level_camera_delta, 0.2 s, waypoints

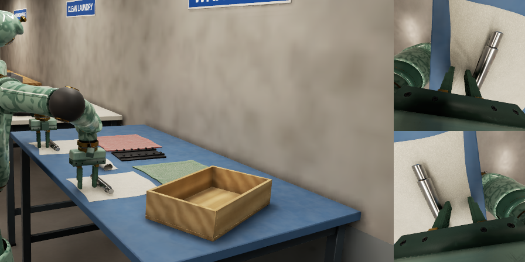R -342 480 1369, -1 100 -1, -84 -1 -54, 38. L -669 482 1870, 1 100 0, 84 -1 54, 24. Base. Camera 496, 1 20 98, 100 -6 0

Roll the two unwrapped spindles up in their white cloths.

R500500500 L502502502500500500497
